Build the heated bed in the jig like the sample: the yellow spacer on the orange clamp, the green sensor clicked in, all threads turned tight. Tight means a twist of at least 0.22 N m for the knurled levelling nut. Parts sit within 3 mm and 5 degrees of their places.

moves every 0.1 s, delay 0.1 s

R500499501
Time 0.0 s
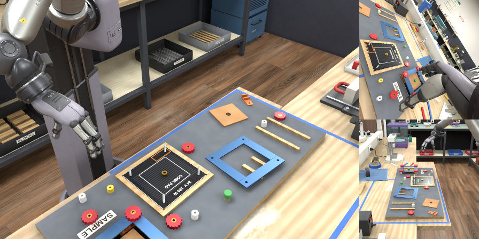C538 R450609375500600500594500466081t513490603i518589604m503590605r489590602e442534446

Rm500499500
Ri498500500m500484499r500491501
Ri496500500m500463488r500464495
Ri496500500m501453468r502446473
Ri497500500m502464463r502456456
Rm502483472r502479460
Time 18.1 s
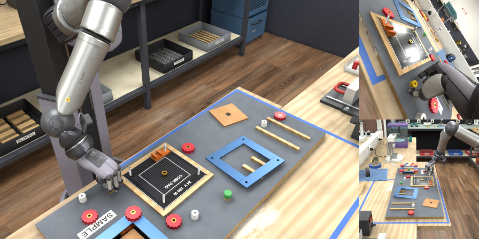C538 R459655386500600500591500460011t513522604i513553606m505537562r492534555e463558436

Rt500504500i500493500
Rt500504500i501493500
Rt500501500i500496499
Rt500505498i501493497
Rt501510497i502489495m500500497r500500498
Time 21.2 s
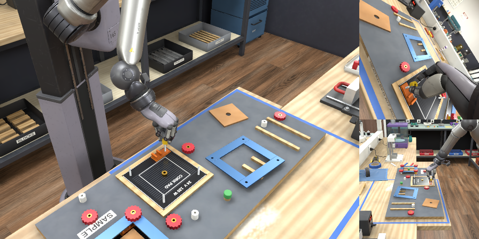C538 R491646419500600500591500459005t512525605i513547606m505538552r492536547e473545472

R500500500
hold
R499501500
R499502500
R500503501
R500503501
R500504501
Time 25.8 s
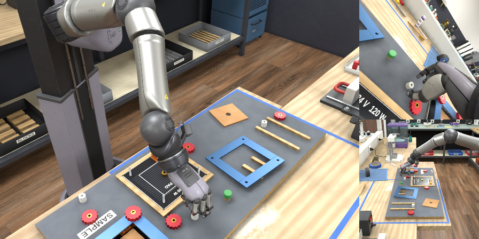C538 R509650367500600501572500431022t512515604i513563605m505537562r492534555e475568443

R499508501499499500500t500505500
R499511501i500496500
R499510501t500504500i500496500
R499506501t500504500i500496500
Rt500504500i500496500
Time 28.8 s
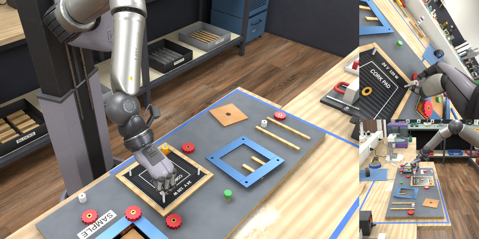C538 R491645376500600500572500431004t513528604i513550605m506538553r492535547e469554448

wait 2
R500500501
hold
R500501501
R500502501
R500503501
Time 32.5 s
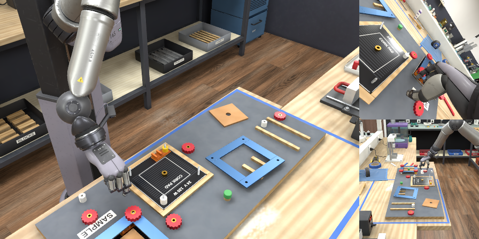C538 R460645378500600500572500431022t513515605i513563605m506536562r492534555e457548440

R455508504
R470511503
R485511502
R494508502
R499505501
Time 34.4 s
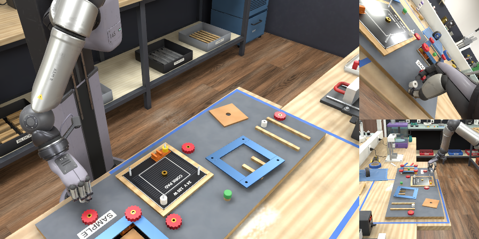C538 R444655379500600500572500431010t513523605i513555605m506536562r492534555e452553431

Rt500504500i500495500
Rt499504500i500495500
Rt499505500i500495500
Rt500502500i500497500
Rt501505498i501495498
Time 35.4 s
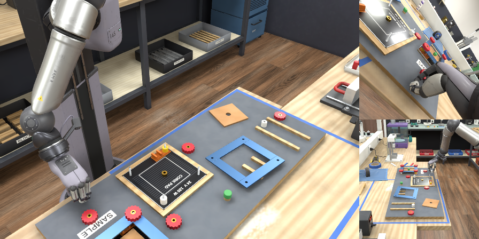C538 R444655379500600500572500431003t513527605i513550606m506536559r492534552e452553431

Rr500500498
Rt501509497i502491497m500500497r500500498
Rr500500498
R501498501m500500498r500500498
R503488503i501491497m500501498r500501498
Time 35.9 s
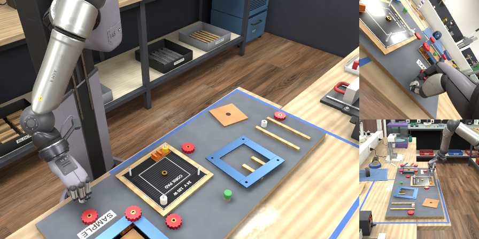C538 R444655379500600500572500431003t513527604i514549606m506537555r492534549e452553431

R508477507
R523470517t501510497
R539472528i501490496m500501499r500501499
R551480536
R554489537t501511497i501489496
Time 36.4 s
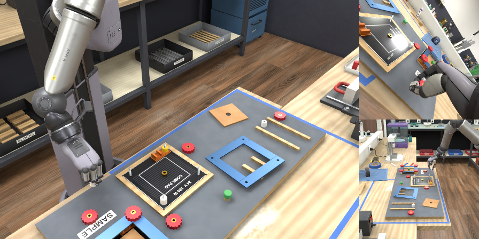C538 R456644387500600500572500431004t513527604i513549605m506538553r492536547e458545445

R546496532t502512496i502488496
R534499524
R519501514
R508503507
R502504502
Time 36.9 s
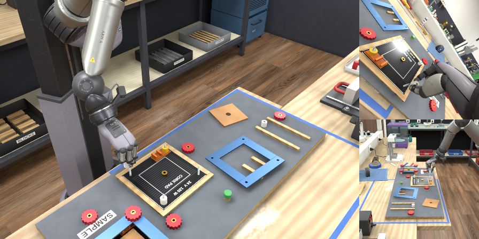C538 R470644397500600500572500431003t513528604i513549606m506538553r492536547e465543455

hold
R500501501
hold
hold
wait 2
R501500502499500498500
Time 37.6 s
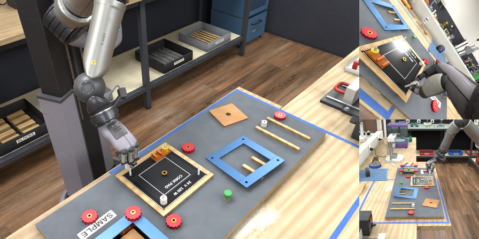C538 R470645397500600500572500431003t513528604i513549606m506538553r492536547e465543455

R502500503497500497500
R501501503
R501501502
R500502501
R500503501
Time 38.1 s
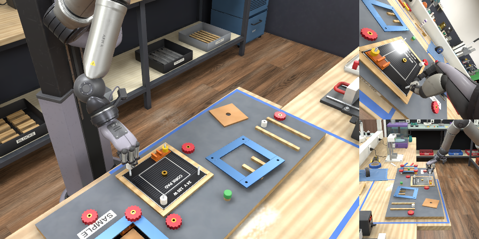C538 R470646397503600497572496431003t513528604i513549606m506538553r492536547e466544455

R500504501
R500505501
R500506501
R500506501
R500506501
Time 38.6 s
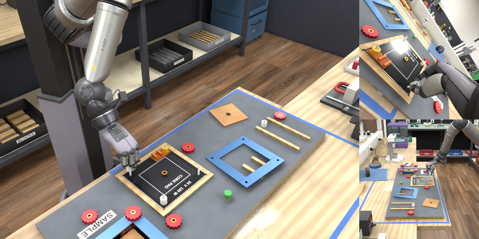C538 R470649397502600498572497431003t513528604i513549606m506538553r492536547e467546453

R500506501
R500506501
R500505501
R500505501
R500506501
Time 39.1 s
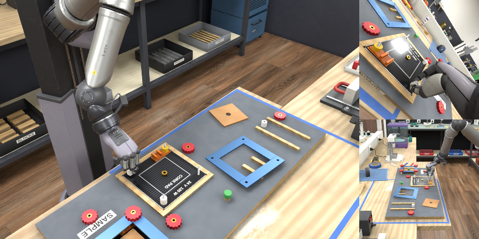C538 R470651397503600497572496431003t513528604i513549606m506538553r492536547e468549452

hold
R500503501t500511497
hold
hold
hold
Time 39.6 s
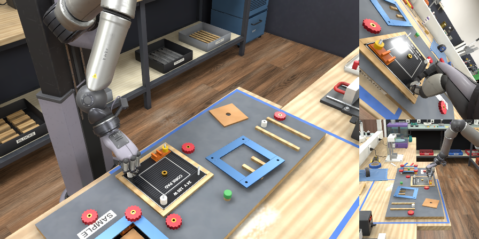C538 R470653397503600497572496431004t512527605i513549605m506538553r492536547e469550451

R500499501t501506498i501494498
R500498501t501500500i500500501
Rt500498500i500502500
R500496502t500497500i500502500
R504489504t500496500i500503499
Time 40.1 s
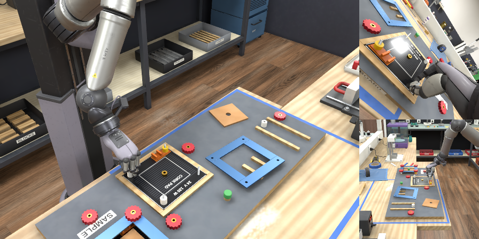C538 R470652397502600498572496431007t512525605i513551606m506538553r492536547e469549451

R511482507t500493500i499509500m500500502r500499502
R528478516t500491500i499512500m500499506r500499504e503485531
R544480525m500499504r500499504e507486541
R555486532m499499506r500499505e510491546
R560492534r500499504e510496543
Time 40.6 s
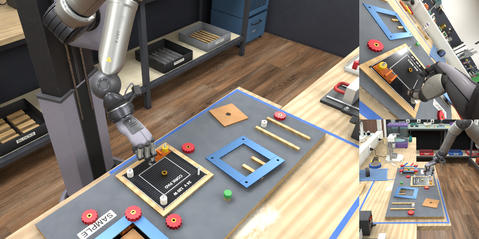C538 R484645405502600497572496431022t512516605i512563606m506537558r492534552e470544465

R562496535501500500500m500499504r500499503e507498535
R562498535501500501500m500500502r500500502e502497525
R562499535
R562499535
R562499535501500500500
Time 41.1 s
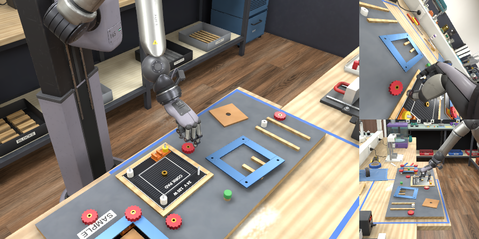C538 R511644420501600498572498431023t512515605i512564606m505537562r492534555e472543478

R562499536
R562499535501500500500
R562499535
R562499535
R561500535501500500500
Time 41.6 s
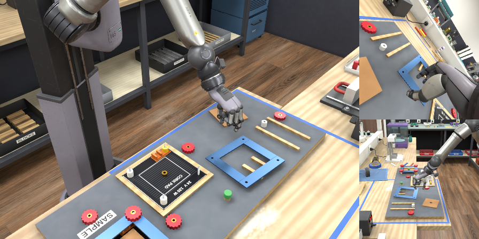C538 R539644436501600499572499430023t512515605i512564606m505537562r492534555e476548479

R559502534e517525492
R554504531
R541509523
R527512516
R514511509
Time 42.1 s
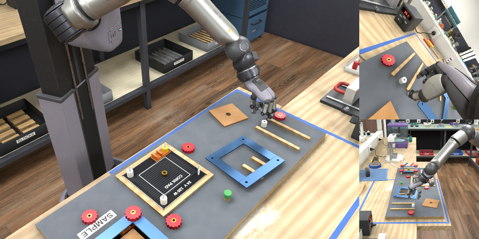C538 R561647448500600500572500430023t512515605i512564606m505537562r492534555e484560477

R506506504
R501503501
R499502500
hold
R499501501
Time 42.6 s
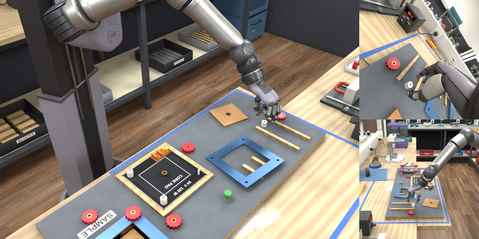C538 R562650449500600500572500430023t512515605i512564606m505537562r492534555e485562477

hold
R499500501
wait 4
R498499501
hold
hold
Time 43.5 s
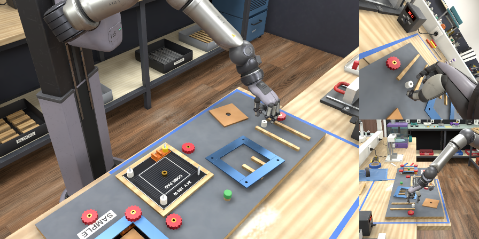C538 R562650449500600500572500430023t512515605i512564606m505537562r492534555e485562478

hold
R500504501t500505500i500493500
R500509502500500501500
R500512502t500505500i500492500
R500511501t500505500i500492500
Rt500505500i501492500
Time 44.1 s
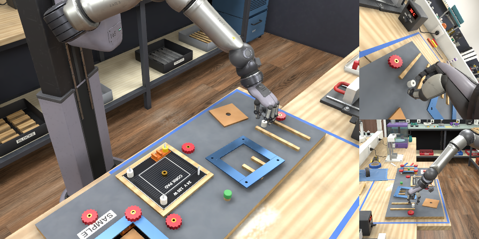C538 R562654449499600500572501430013t512521605i512555606m505537562r492534555e486565478

Rt500505500i501492500
Rt500505500i501492500
Rt500505500i501492499
Rt500503499i501494498
Rt501508497i502491496m500500499r500500498
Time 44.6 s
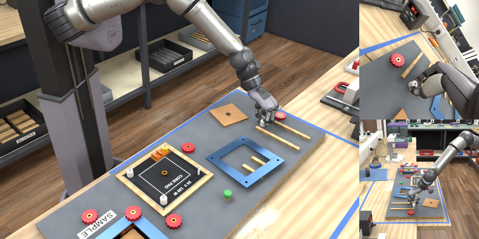C538 R562654449500600500572500430006t512524605i513548607m505537562r492534555e486565478

Rt501513496i502488495m500500497
Rr500500497
Rt501513496m500500497
Rm500500497r500500498
Ri502488495r500500498
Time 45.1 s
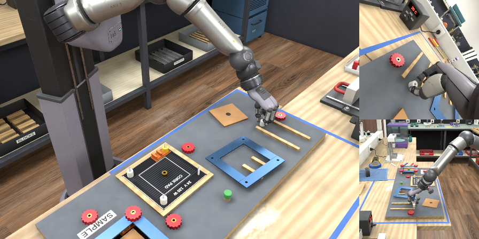C538 R562654449500600500572500430005t512525604i513547606m505537559r492534552e486565478

hold
Rm500500497r500500498
hold
Rr500500498
R499498500m500500498r500501498
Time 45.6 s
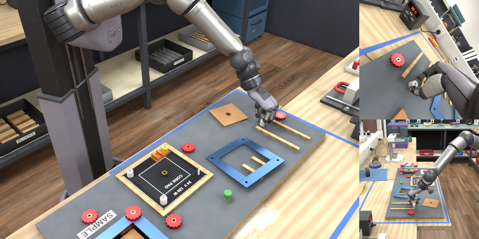C538 R562654449500600500572500430005t512525604i513547605m505537555r492534549e486565478

R496488497
R491478492
R478472479
R464474465t502512497m500501499r499501499
R454480454
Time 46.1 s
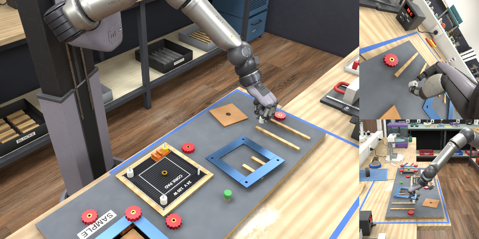C538 R556647442500600500572500430005t513525604i513547605m505537553r492535548e482557475

R450487450
R448494449
R448497448
R448499448
R448499448
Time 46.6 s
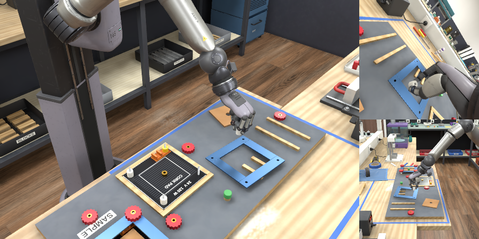C538 R536643421500600500572500430005t513525604i513547605m505538552r491536547e472547464

R449499450
R452499453
R461499462
R471500472
R484500485
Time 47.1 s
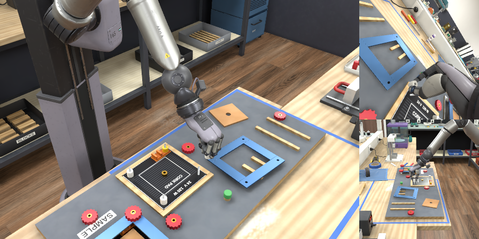C538 R515643400500600500572500431005t513525604i513547605m505538552r491536547e461544449

R493502494
hold
R500502501
R500501501
R500501501
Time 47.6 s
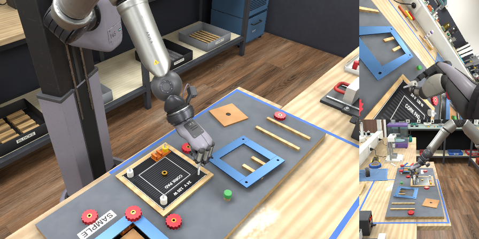C538 R513644397500600500572500430005t513525604i513547605m505538552r491536547e461544447

hold
R500500501
hold
R500499501500499500500
hold
hold
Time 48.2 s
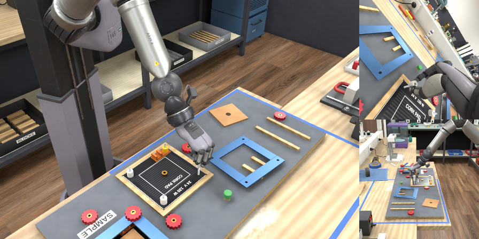C538 R513645397499600500572501431005t513525604i513547605m505538552r491536547e461545447

hold
R499500501
hold
R498502501
R499502501
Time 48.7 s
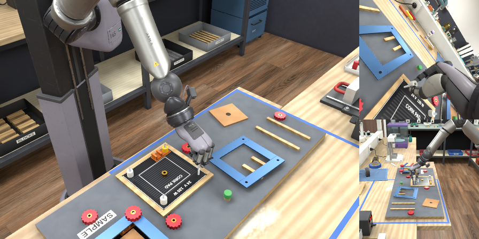C538 R512645397500600500572501431005t513525604i513547605m505538552r491536547e461545447

R499502501
R500502501
R500503501
R500505501e509505505
R500506501e510505506
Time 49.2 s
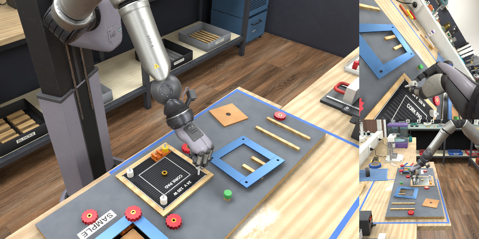C538 R512647397500600500572500431005t513525604i513547605m505538552r491536547e463546447

R500506501e509505505
R500505501e507505502
R499506501e506505502
R499506501t500513496i502489496e506505502
R499506501e506505502
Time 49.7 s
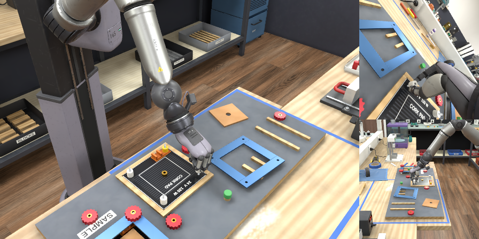C538 R512650397500600500572501431005t513525604i513547605m505538552r491536547e466548449

R500506501e506505501
R500506501e505505501
R500504501e504504501
R499502501e503503501
Re501501500
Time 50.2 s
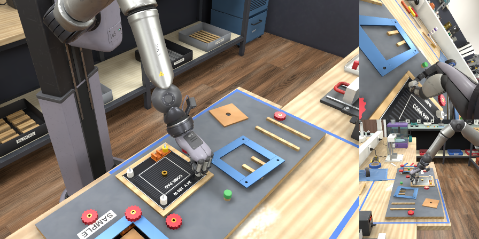C538 R512652397500600500572501431005t512525604i514548606m505538552r491536547e468550450

hold
R500500501
hold
hold
hold
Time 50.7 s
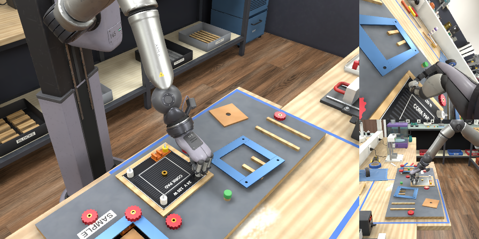C538 R512653397499600500572501431005t512525604i514548606m505538552r491536547e468551449

hold
R500498501t501506498i501494498
Rt500501500i500499500
R500497501t500499500i500502500
R499496502t500498500i500503500
R500488503t500497500i500504500
R501479507t500494500i499509500m500500502r500499502
R506472520t500496500m500497504r500499504
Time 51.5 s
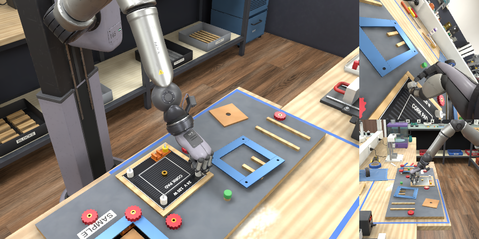C538 R513649397500600500572501431012t512521604i513553606m505538553r491536547e466548449

R510472534t500499500m500499505r500499504
R512480539499500499500m500499506r501499505
R510490534m500500503r501499504
R506497521m500500502r500499504
Rm500500502r500500502
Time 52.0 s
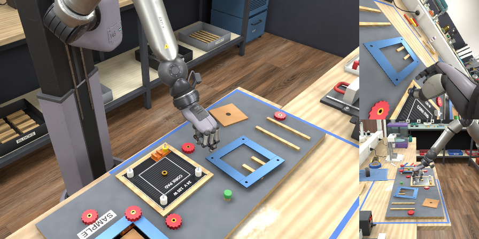C538 R517642411500600499572499431015t512520604i513559606m505536559r492534554e467542462

hold
Rm500500502
Rm500500502
hold
Rm500501501
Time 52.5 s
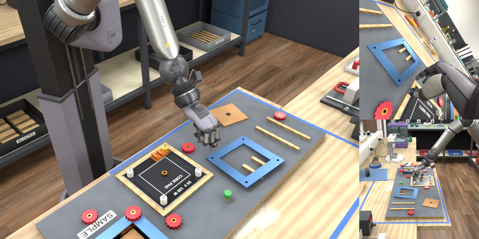C538 R517642411500600500572499431015t512520604i513559606m505536562r492534555e467542463

R500499501
R501499501
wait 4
Rt500497501i499504501
Rt500488502i499514501
Rt500478500i500524499
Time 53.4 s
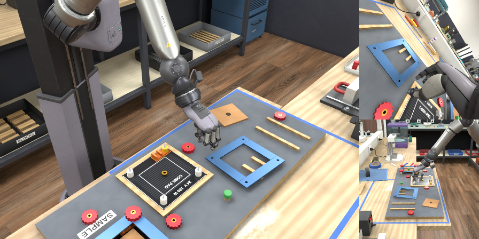C538 R517642411500600500572499431022t512516606i512564607m505537562r492534555e467542463

Rt501474498i501525497
Rt501480497
hold
hold
hold
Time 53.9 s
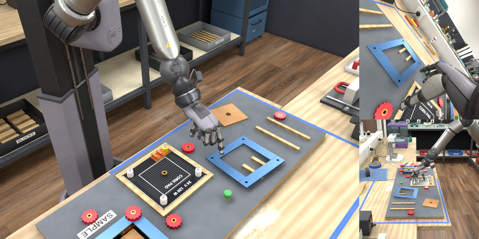C538 R517642411500600500572499431061t513490603i513589604m505537562r492534555e467542463

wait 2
Re496498495
hold
Re493498491
hold
Re494498492
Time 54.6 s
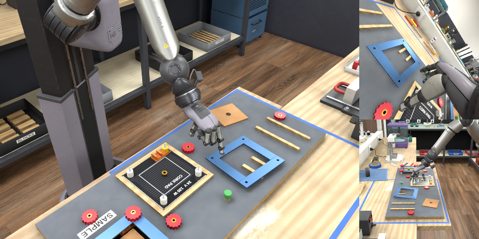C538 R517642411501600500572499431061t513490603i513589604m505537562r492534555e465541460

hold
Re495498493
hold
Re495499494
hold
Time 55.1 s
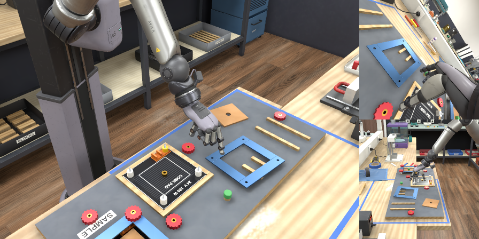C538 R517642411501600500572499431061t513490603i513589604m505537562r492534555e464541458

Re495499494
Re495499493
Re494499492
Re494499492
Re492500490
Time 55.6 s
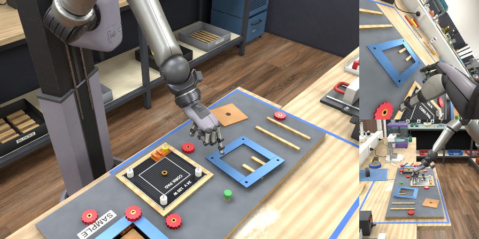C538 R517642411501600500572499431061t513490603i513589604m505537562r492534555e461540455

Re490500487
R500499504t500507501i500493501e489500487
R503499515500501501500t500512498i500486494e496498497
R508499529500503501500t500515492i500485490
R515498547500506500500t500513488i500488487
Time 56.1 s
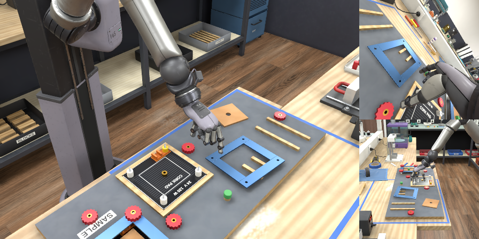C538 R518642414500600500572500430046t513499603i513577602m505537562r492534555e459540452

R519499560500509500500t500510489i500497494
R522500568500511500500t500503494i500497496e524499559
R522502571500512500500t500502498i500501500
R521504571500513500500t500506500i501492498m500500499r500500499
R520508569500513500500t500501499i500498499m499500500r500500501
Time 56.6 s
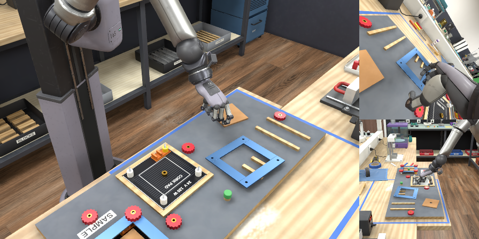C538 R527642441500600499561499421031t513510592i513569592m505537562r492534555e468540474

R519516565501512500500t500507499i501492497m500500499r500500499e519517517
R517522557501510500500t500498499i500502500m500500501r500500501e522522507
R512524539501507500500e520523498
R507521522i499504501e515520493
R502515508e509514491
